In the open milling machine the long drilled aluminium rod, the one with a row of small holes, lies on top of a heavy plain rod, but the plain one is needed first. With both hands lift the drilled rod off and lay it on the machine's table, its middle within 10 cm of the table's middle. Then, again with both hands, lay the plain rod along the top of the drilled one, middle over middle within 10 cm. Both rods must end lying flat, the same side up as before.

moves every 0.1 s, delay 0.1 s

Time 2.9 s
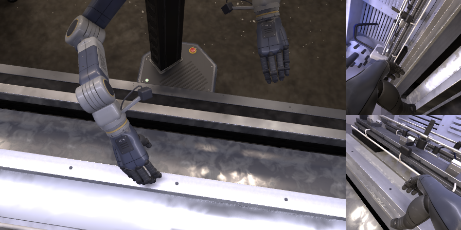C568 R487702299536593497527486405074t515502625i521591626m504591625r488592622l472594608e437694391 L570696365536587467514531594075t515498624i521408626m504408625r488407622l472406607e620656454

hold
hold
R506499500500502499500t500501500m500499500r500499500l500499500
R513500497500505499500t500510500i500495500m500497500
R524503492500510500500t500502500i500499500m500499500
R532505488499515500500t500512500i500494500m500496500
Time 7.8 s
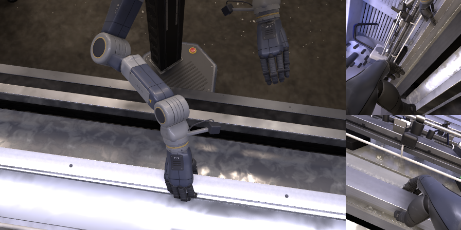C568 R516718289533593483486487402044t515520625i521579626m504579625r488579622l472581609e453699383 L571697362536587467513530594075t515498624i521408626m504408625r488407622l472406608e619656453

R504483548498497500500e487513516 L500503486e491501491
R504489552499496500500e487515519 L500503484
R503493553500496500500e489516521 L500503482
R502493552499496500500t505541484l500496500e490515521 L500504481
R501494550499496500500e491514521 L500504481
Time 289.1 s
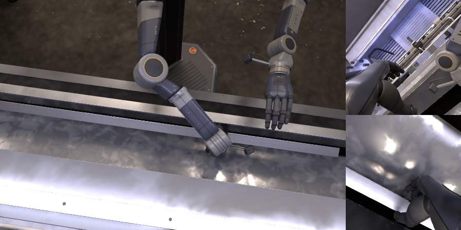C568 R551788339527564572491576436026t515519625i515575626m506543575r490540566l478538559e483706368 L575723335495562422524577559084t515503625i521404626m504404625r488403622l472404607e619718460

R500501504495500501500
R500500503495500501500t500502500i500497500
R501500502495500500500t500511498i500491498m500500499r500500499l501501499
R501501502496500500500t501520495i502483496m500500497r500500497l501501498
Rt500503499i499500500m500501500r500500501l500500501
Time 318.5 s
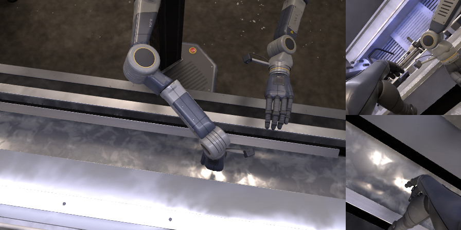C568 R544769321525578558489562422062t515494624i515598625m506544575r490540566l479539560e478693366 L575723335495562422524577559084t515503625i521404626m504404625r488403622l472404607e619719460

Rt500511500i500487500
Rt500512500i500488500
Rt500513500i500489500
Rt500511500i500495500
Rt500503500i500495500
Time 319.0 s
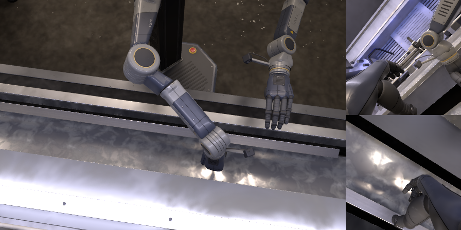C568 R544769321525578558489562422033t515514625i515579626m506544575r490540566l479539560e478693366 L575723335495562422524577559084t515503625i521404626m504404625r488403622l472404607e619719460

Rt500502500i500496500
Rt500502500
Rt500505499i500494499m500500499
Rt501518496i502482496m500500497r500500498l500500498
Rt500506499i500494499m500500499r500500499l500500499
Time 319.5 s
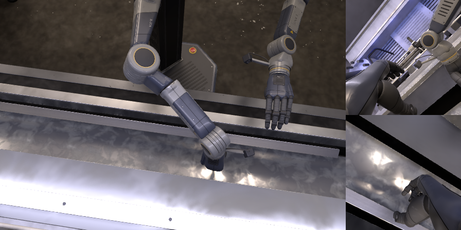C568 R544769321525578558489562422023t516520624i516573625m506544574r490540566l479539560e478693366 L575723335495562422524577559084t515503625i521404626m504404625r488403622l472404607e619719460

Rt499497501i499505501m500500501r500500501l500500501
Rl500500501
Ri499507501r500500501
hold
hold
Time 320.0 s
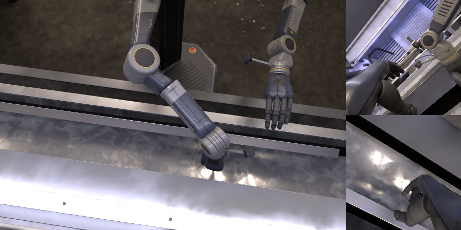C568 R544769321525578558489562422024t515520625i515574625m506544574r490540566l478539559e478693366 L575723335495562422524577559084t515503625i521404626m504404625r488403622l472404607e619719460

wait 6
R502502504501500500500
R504506507502500499500
R506509509503500499500
R507510509503500500500
R507510509503500500500
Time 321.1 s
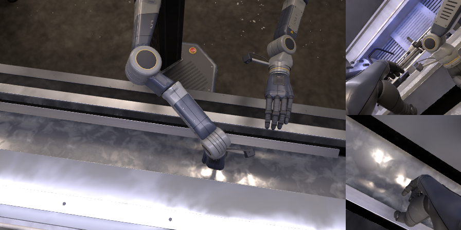C568 R547773324526575561489565425024t515520625i515574625m506544574r490540566l478539559e480696366 L575723335495562422524577559084t515503625i521404626m504404625r488403622l472404607e619719460

R506510509503500500500
R507510509503500499500
R507510509503500499500
R505510510503500500500
R503509510503500500500
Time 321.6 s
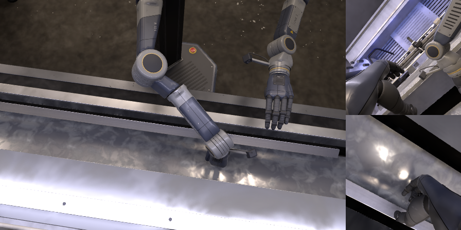C568 R550779328526571565490570429024t515520625i515574625m506544574r490540566l478539559e484701367 L575723335495562422524577559084t515503625i521404626m504404625r488403622l472404607e619719460

R502510511503500499500
R501510511503500499500
R501508510503500499500
R501507510502500500500
R501506509502500500500
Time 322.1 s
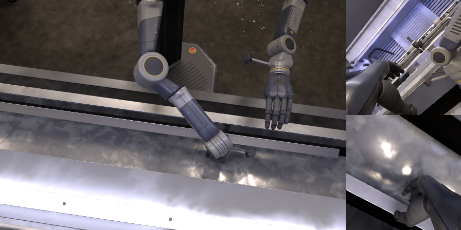C568 R551784333527567569490574433024t515520625i515574625m506544574r490540566l478539559e484705368 L575723335495562422524577559084t515503625i521404626m504404625r488403622l472404607e619719460

R501505509
R501505510501500500500e503500500
R500505510e501500500
R501503509
R501504508498500500500
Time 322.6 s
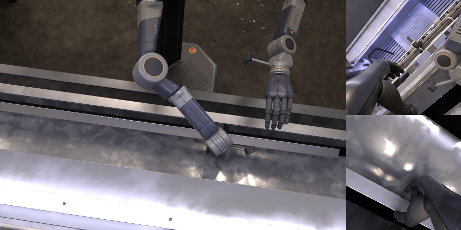C568 R551787338527565571491575434024t515520625i515574625m506544574r490540566l478539559e483705368 L575723335495562422524577559084t515503625i521404626m504404625r488403622l472404607e619719460

R501502506
R500500504
hold
hold
R500500502498500500500
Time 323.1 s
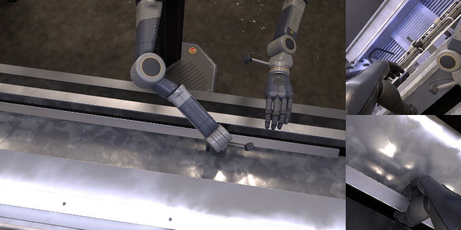C568 R552788339527566570491574433024t515520625i515574625m506544574r490540566l478539559e482705368 L575723335495562422524577559084t515503625i521404626m504404625r488403622l472404607e619719460

R500502503496500501500t501502500
R500501504495500501500t501506499i501495499m500500499r500500499
R500501505495500501500t501501500i500499500m500500499r499500500
R500501504495500500500i500499500m501500500
R501501503496500500500m500500501
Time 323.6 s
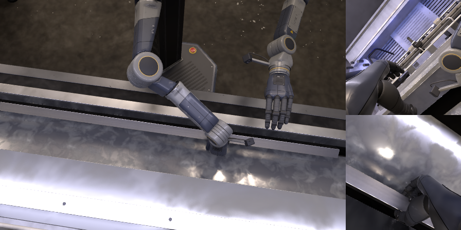C568 R552790340527572564490568427022t516521625i516572625m506544574r490540566l478539559e479703367 L575723335495562422524577559084t515503625i521404626m504404625r488403622l472404607e619719460

Rt499500499
Rr501500500
Ri499501500
hold
Ri499502501
R500499504498500501500i499503501
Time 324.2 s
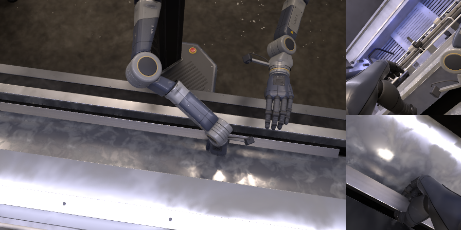C568 R552790340527573563490567426022t515520624i515571625m506543574r490540566l478539559e479703367 L575723335495562422524577559084t515503625i521404626m504404625r488403622l472404607e619719460

R500499504497500501500t500501500
hold
Rt499502500
R501500504i500496500
Ri500494500
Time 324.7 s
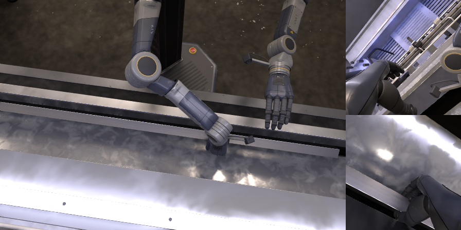C568 R552790339526574562489566426022t515520625i515571626m506543574r490540566l478539559e479703367 L575723335495562422524577559084t515503625i521404626m504404625r488403622l472404607e619719461

Rt500501500i500493500
Rt500503499i500497499
Rt501519496i502484495m500500498r500500499l501500499
Rt503534489i505470488m500500497r500500497l501500497
Rt505545481i508460480
Rm500500497r500500497
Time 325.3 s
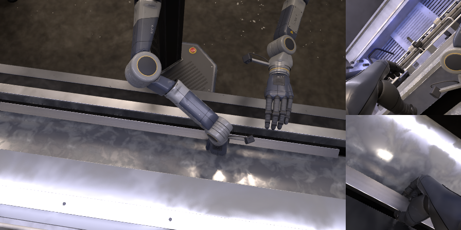C568 R551790340526575561489565425019t516522625i517567626m506544572r491540564l479539558e478703367 L574723335495562422524577559084t515503625i521404626m504404625r488403622l472404607e619719460

Rt503543482m500500497r500500497l500500498
R501500503499500500500t504542482m500500497l500500498
Rm500500497r500500497l500501498
Rm500500497r500500497l501501498
hold
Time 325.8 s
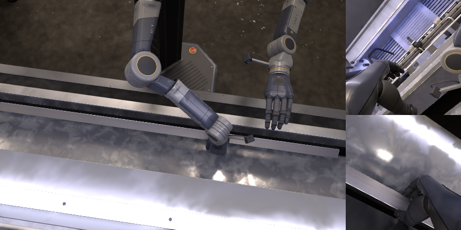C568 R552790340526575561489565425018t515523625i515567625m506544568r491540560l479540555e478703367 L575723335495562422524577559084t515503625i521404626m504404625r488403622l472404607e619719460

R500498502m500500497r499501498l500501498
R500497502
R500495500
R500493499m500501498r500501499l500501498
R500491498
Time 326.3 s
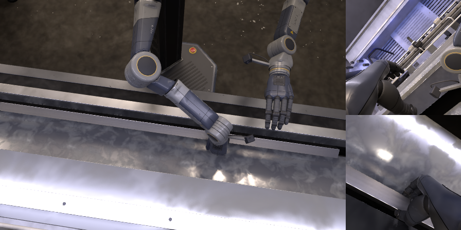C568 R552790340526575561489565425018t515523625i515567625m506544565r490540558l478541552e478702367 L575723335495562422524577559084t515503625i521404626m504404625r488403622l472404607e619719460

R499489496
R498486493499501499500r500501499
R498484491t505539483i508457479
R498483491498501499500
R497479489t505538484r499501499e500490499
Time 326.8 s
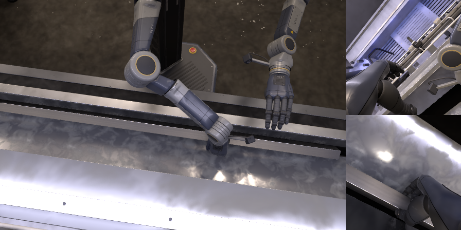C568 R551787338527575561489565425017t515526624i515570626m506545563r490542556l478542551e477701367 L575722335495562422524577559084t515503625i521404626m504404625r488403622l472404607e619719460

R497479488499501498500e501492498
R497481489e501494499
R498482490e503496499
R498483490499501499500e503496499
R498487494e502497499
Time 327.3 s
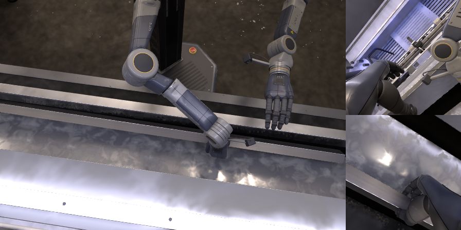C568 R550780334528575560489565424016t515526624i515571626m506545563r489543556l478542551e477698367 L575723335495562422524577559084t515503625i521404626m504404625r488403622l472404607e619719460

Re503498499
hold
Rt505536484i508455478r500501500
hold
R499491497
R499488496
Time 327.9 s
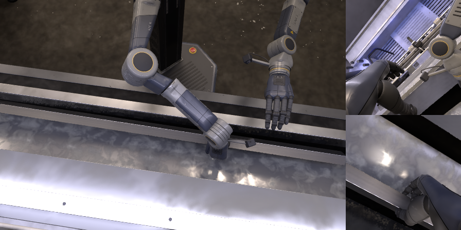C568 R550779333529575560489565424016t515526624i514571626m506545563r490543556l478542551e476697367 L575723335495562422524577559084t515503625i521404626m504404625r488403622l472404607e619719461

R498484494500501498500
R497480492 L500499502
R497475491499501498500 L500501499499500500500
R496471490499501498500 L499504497
R496468489500501498500e500487500 L499506496499500501500
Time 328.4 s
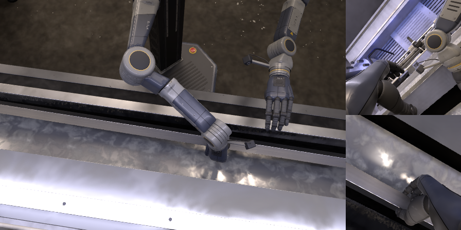C568 R549771329531575559490564424016t515528624i514572626m506545563r490543556l478542551e474694367 L575724333495562421524577559084t515503625i521404626m504404625r488403622l472404607e617720460

R495467489500501497500e501486499 L499506496
R495465489500501497500t506533485i509454478 L499506497498500500500
R495464488500501497500 L500505497
R494464489500501497500 L500507496
R494465489500501497500 L500506496499500501500
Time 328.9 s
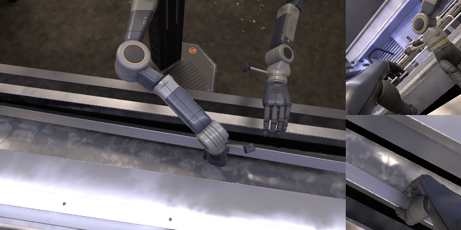C568 R546755321536574557491564424015t515529624i514574626m506545563r490543556l478542551e472687367 L574728329495560420523578558084t515503625i521404626m504404625r488403622l472404607e613725458

R495469491500501498500 L499506496
R495472492500501498500 L500506496499500500500
R496476494e505493501 L499505496498500500500
R497480496500501498500e506494499 L500506497
R499484498e506497500 L500506497
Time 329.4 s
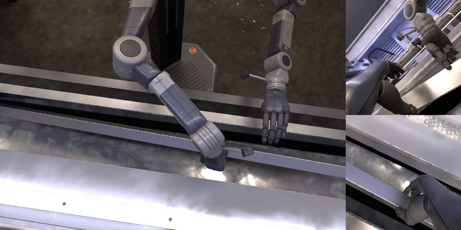C568 R543743316539573556492563423016t514529623i514574626m506545563r490543556l478542551e471683367 L574732326494559419523580556084t515503625i521404626m504404625r488403622l472404607e607729456

R499487499t505532486i509452477e507499499 L500505497499500500500
R500491501e507499499 L499503499
Re506501499
hold
hold
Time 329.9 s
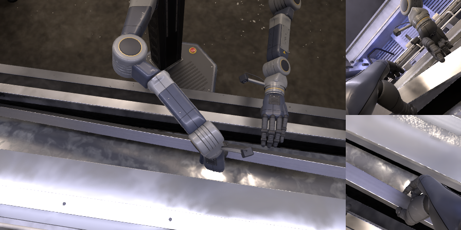C568 R543741315540573556491563423016t514529623i514574626m506545563r490543556l478542551e471682367 L574734324494558419523580556084t515503625i521404626m504404625r488403622l472404607e605731455

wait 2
L500497503
L500497504
L500497504
hold
R500494502
hold
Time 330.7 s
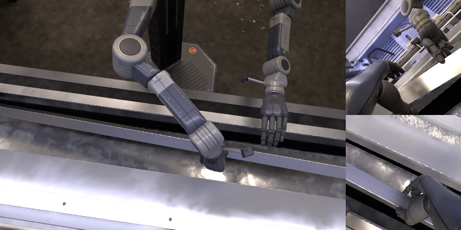C568 R543741315540573556491563423016t514529623i514574626m506545563r490543556l478542551e471682367 L574734324494558419523580556084t515503625i521404626m504404625r488403622l472404607e605731456

L500500500499500500500
L499503495498500500500
L498506490498501501500
L498508487498501501500
L498509486497500500500
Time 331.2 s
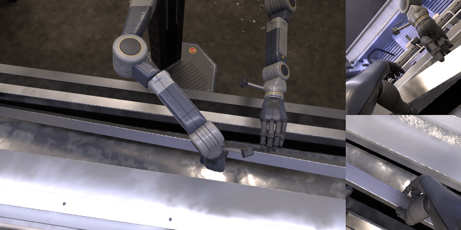C568 R543741315540573556491563423015t514529623i514574626m506545563r490543556l478542551e471682367 L573737319493556417523581553084t515503625i521404626m504404625r488403622l472404607e598732452

L498510485
L498509487499500501500t500496500i500503500m500504500r500504500l501502501
L498505491
L499504495i500503500m500505500r500504500l500504502
L500501499t500497500i500503500m500505500r500504500l500504502
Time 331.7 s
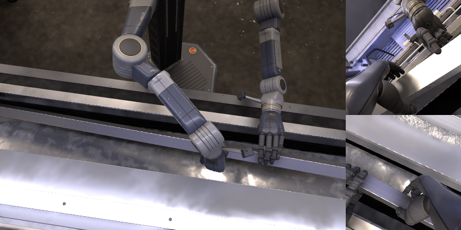C568 R543741315540573556492563423015t514529623i514574626m506545563r490543556l478542551e471682367 L572742311492554416522583552076t515499625i521407626m504408625r488407622l473406607e588729445

L500499501t500497500i500503500m500505500r500504500l500504501
Lt500497500i500503500m500505500r500504500l500504501
Lt500497500i500503500m500505500r500504500l500504500
Lt500497500i500503500m500505500r500505500
Lt500497500i500503500m500505500r500505500l499499499
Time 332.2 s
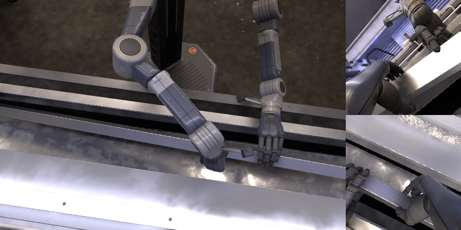C568 R543741315540573556492563423015t514529623i514574626m506545563r490543556l478542551e471682367 L572742310492554416522583552066t515495625i521411626m504416625r488413622l473417611e587729444

Lt500497500i500503500m500505500r500505500l499498498
Lt500497500i500503500m500505500r500505500
Rt505531487 Lt500497500i500503500m500505500r500505500
Lt500496500i500504500m500505500r500505500l500502499
Lm500505500r500505500l500506500
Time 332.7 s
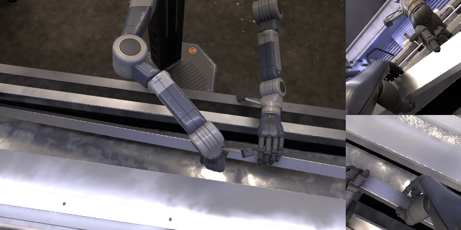C568 R543741315540573556492563423015t514529623i514574626m506545563r490543556l478542551e471682367 L572742310492554416522583552056t515491625i521416626m504423626r488421622l473415609e587729444

Lt500496500i500504500m500501500r500505500l500506500
L500498504t500496500i500504500r500505500l500506500
Lt500496500i500504500r500505500l500506500
Lt500500499i500505500r500501500l500506500
Lt500501500i500505500l500506500
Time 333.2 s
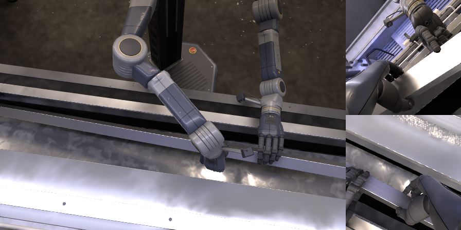C568 R543741315540573556492563423015t514529624i514574626m506545563r490543556l478542551e471682367 L572742311492554416522583552050t515487625i521422626m504424626r488425622l472426609e587729444

Li500506500l500505500
Li500506500l500500501
Lt500498500i500502500m500501500l500501500
Rt505535483i508453479 Lt501483498i500508498m500505499r500503499
Lt502467493i499516496m500509498r500505499
Lt504456486i499523493m500512496r500506499l500503500
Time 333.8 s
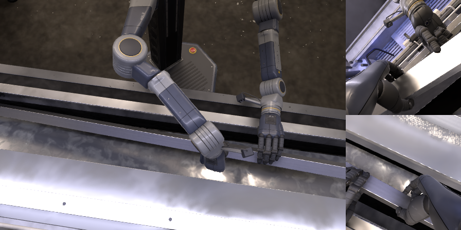C568 R543741315540573556492564423015t514530623i514575626m506545563r490543556l478542551e471682367 L572743311492554416522583552045t515486624i521426626m504426625r487426622l472427609e587729444

Li499523493r500506499
L501496504t504457486i499526493m500514496l501504500
L501495504r501507499
R499495502 L500494504
R500500503t504528489i507460486 L501494504t504456485
Rt501511497i502484497
